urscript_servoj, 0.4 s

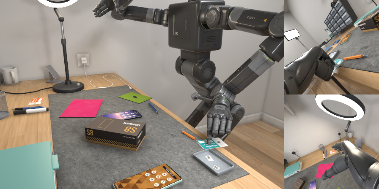R joints 101 38 -68 127 -128 94 -42, 472 -59 425, 47 62 -62, 79 -62 -2, 96, tips 15 -12 123, 21 106 124, 4 106 125, -13 107 122, -28 104 102. L joints 0 86 -61 114 -32 -77 141, 313 553 10, 42 39 -82, -60 -55 -58, 0, tips 21 -44 80, 17 -49 125, 6 -44 74, -10 -41 66, -22 -39 60. Torso joints 279. Camera 765 1015 377, -39 -86 -32, -91 41 1
servoj([1.7547, 0.6680, -1.1863, 2.2163, -2.2259, 1.6450, -0.7352]) # right
rq_move(0) # right
set_thumb([0.015, -0.012, 0.123]) # right
set_index([0.021, 0.106, 0.124]) # right
set_middle([0.004, 0.106, 0.125]) # right
set_ring([-0.013, 0.107, 0.122]) # right
set_little([-0.028, 0.104, 0.102]) # right
servoj([0.0083, 1.5063, -1.0721, 1.9855, -0.5560, -1.3367, 2.4664]) # left
rq_move(255) # left
set_thumb([0.021, -0.044, 0.080]) # left
set_index([0.017, -0.049, 0.125]) # left
set_middle([0.006, -0.044, 0.074]) # left
set_ring([-0.010, -0.041, 0.066]) # left
set_little([-0.022, -0.039, 0.060]) # left
set_torso([0.279])

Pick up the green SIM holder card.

servoj([0.0073, 1.5056, -1.0733, 1.9866, -0.5524, -1.3371, 2.4640]) # left
set_index([0.017, -0.045, 0.123]) # left
set_ring([-0.010, -0.040, 0.067]) # left
set_little([-0.023, -0.039, 0.061]) # left
